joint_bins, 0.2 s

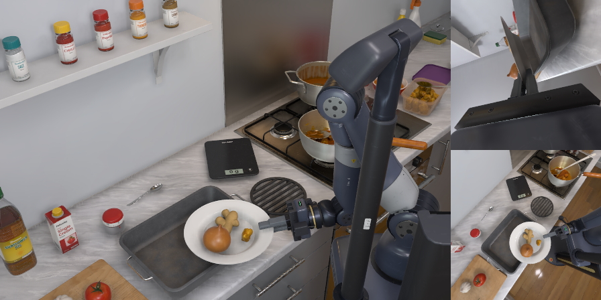R joints -68 41 142 149 83 -91, 89 376 110, -16 97 -17, 3 -17 -99, 5. Torso joints 534. Camera -913 396 1097, 81 6 -59, 6 -100 -3

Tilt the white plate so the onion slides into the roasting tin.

108 128 127 135 127 129 0 128
